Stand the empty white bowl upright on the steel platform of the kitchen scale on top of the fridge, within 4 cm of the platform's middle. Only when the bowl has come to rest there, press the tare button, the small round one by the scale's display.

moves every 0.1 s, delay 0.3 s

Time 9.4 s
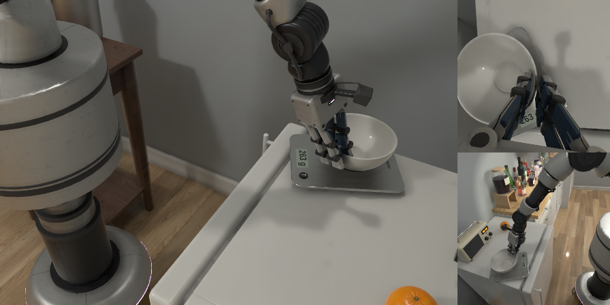C539 R553630411535594498430525433020e476511428

hold
hold
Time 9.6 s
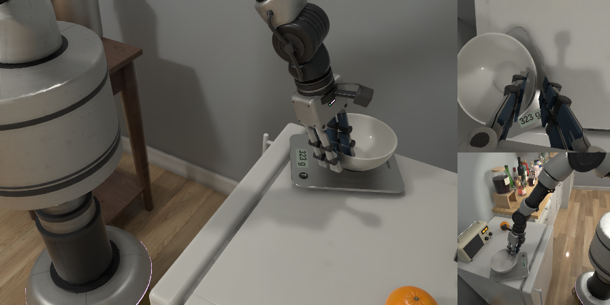C539 R553630411535594498430525433035e476511428

hold
R495488500
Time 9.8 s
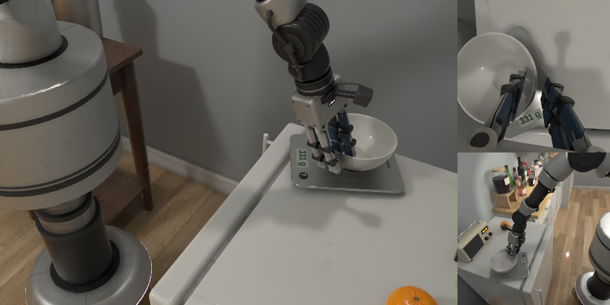C539 R553630411535594498430525433035e476511428

R491476501
R488467500
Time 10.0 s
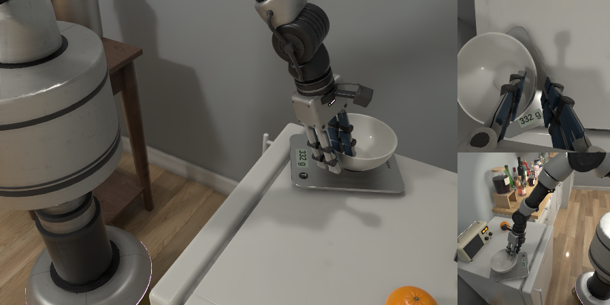C539 R553630411535594498430525433035e476511428

R486470500500500500465
R483491495
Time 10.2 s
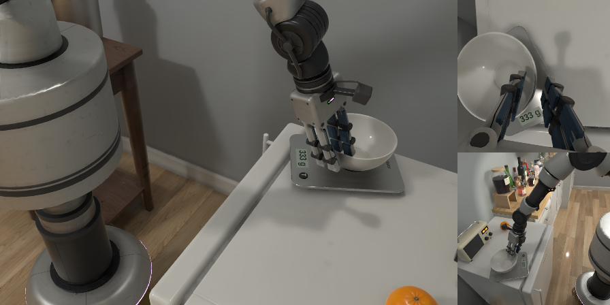C539 R551625411535594498430525433035e473507429

R481515491
R486536492
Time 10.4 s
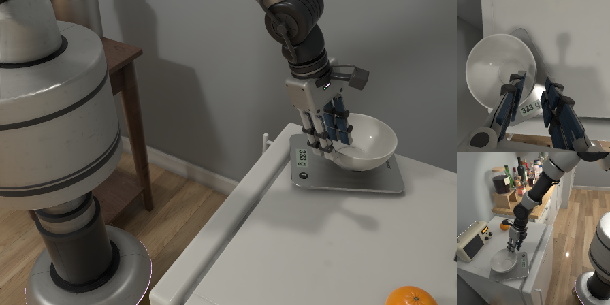C539 R549619411535593498430525433034e470502429

R495542496
R499538499
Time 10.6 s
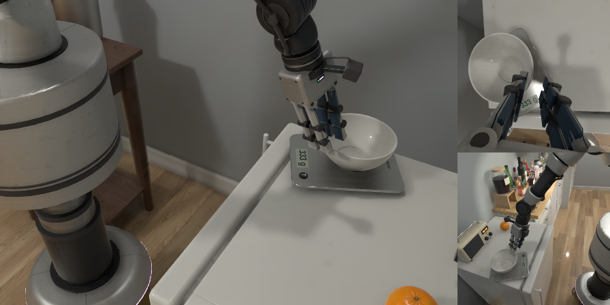C539 R545621409535593498430525433021e469501428

R500527500
R500518500
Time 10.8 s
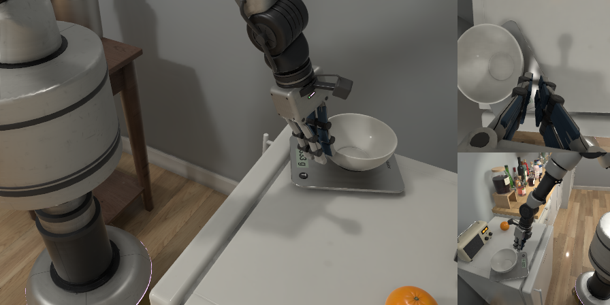C539 R543627408535594499430525433008e470503427

R500513500
R500508500
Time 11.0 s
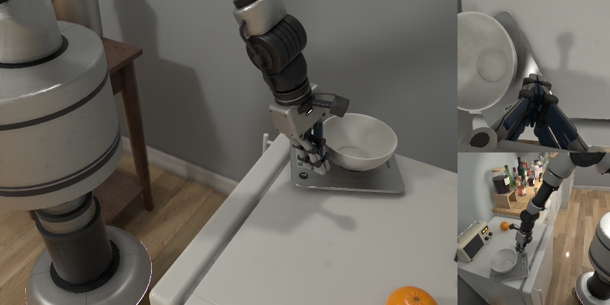C539 R543635408535594498430525433000e474510425

hold
R500493500
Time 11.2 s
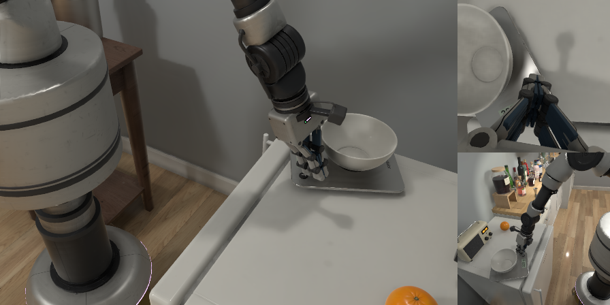C539 R543638408535594498430525433000e475512425

R500485500
R500486500
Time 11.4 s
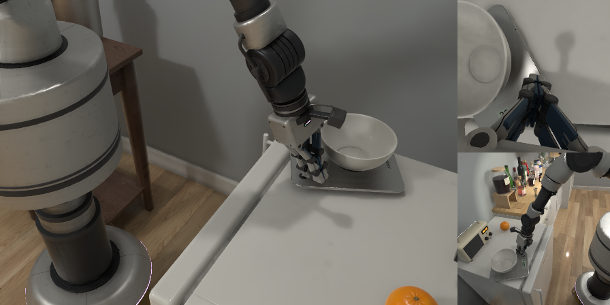C539 R543639408535594498430525433000e475512425

R499493500
hold
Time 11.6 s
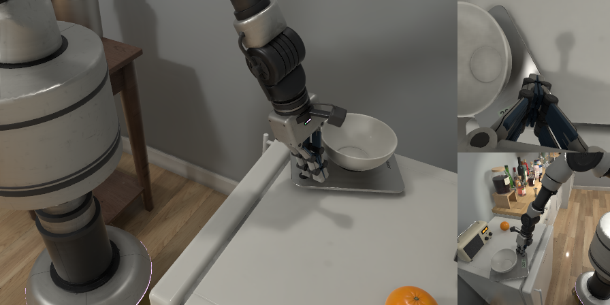C539 R544636408535594498430525433000e474510425

hold
hold
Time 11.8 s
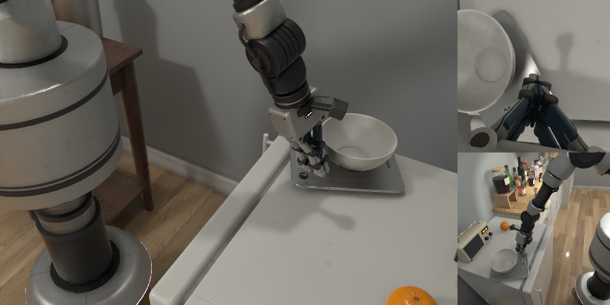C539 R543634408535594498430525433000e474509425

R497492500500500500540
R494483501500500500540
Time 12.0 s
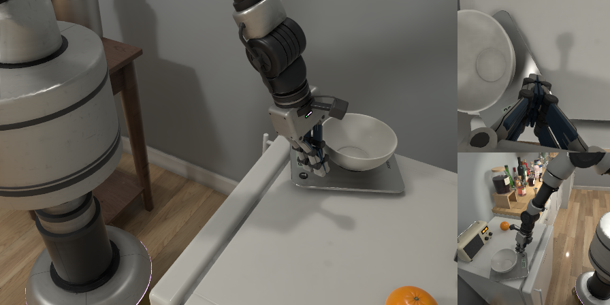C539 R543634408535594498430525433000e474509425

R489472501500500500540
R487467502500500500540
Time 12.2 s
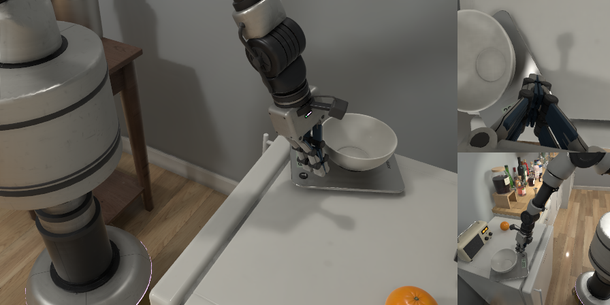C539 R543634408535594498430525433000e473508426

R487466502500500500540
R486467504500500500540
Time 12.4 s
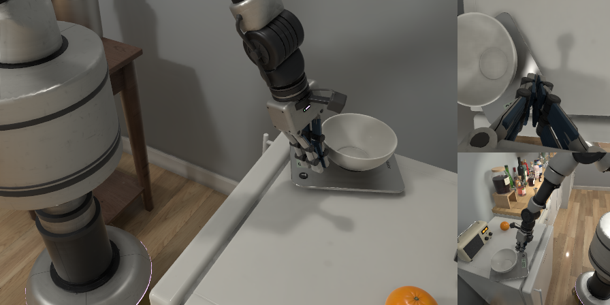C539 R541628409535594498430525433012e470504426

R486468505500500501540
R486469505500500501540
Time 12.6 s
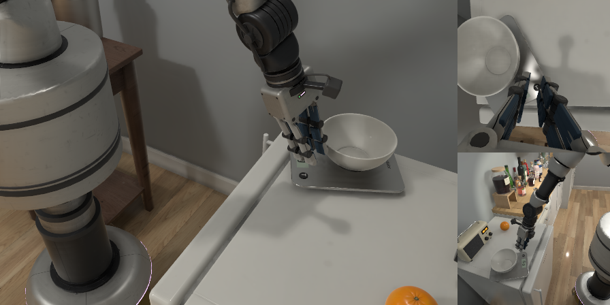C539 R539623409536593498430525433025e468501427

R487469505500500500540
R487470505500500500540
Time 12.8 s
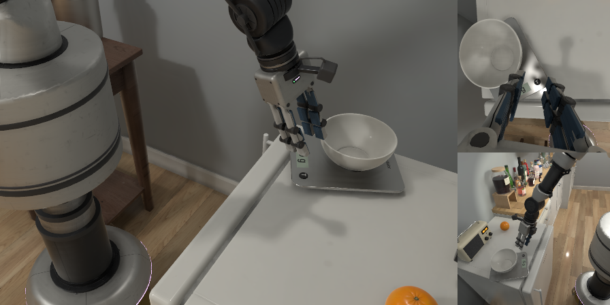C539 R536616410536593498430525433043e464495428

R489474505500500500540
R491480504500500501540
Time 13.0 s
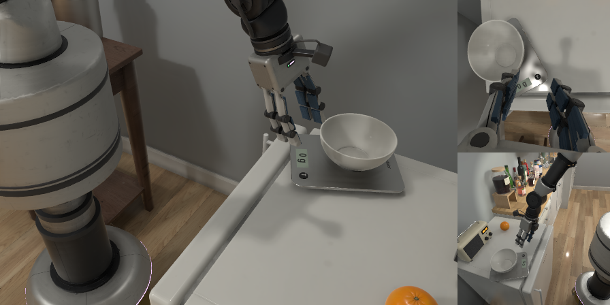C539 R533610411535594498430525433061e460490430

R495489502500500500537
hold
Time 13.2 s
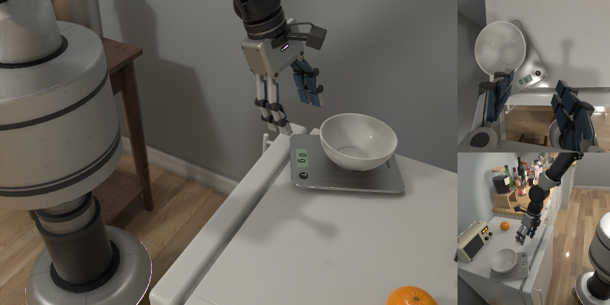C539 R530603412535593498430525433083e453484432

R500500500
hold
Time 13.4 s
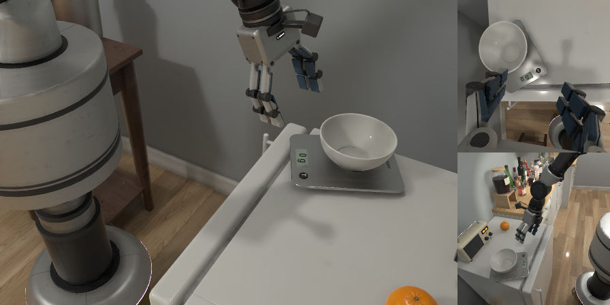C539 R529600413535594498430525433100e451482433

hold
hold
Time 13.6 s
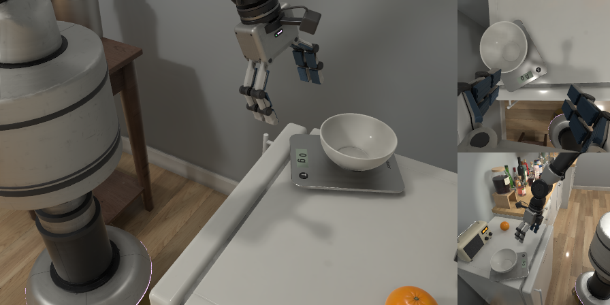C539 R529600413536593498430525433117e451482433

hold
hold
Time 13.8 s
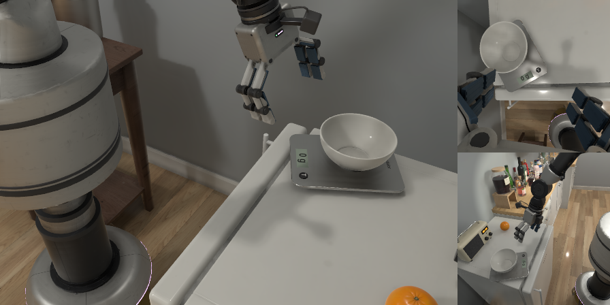C539 R529600413535593498430525433120e451482433

hold
hold
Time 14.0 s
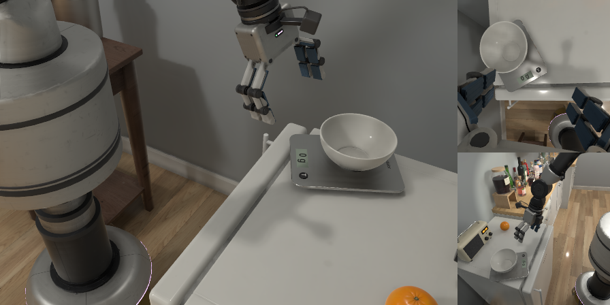C539 R529600413535593498430525433120e451482433

hold
hold
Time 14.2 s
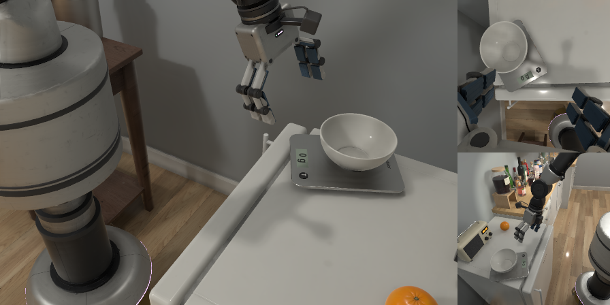C539 R529600413535593498430525433120e451482433

hold
hold
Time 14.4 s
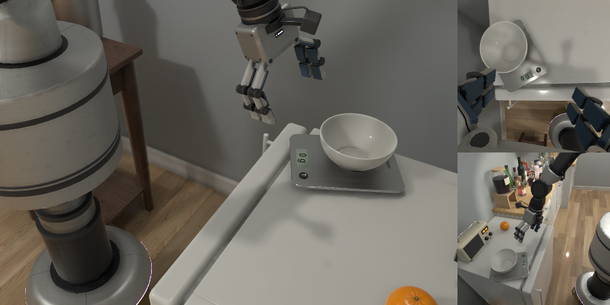C539 R529600413535593498430525433120e451482433

done
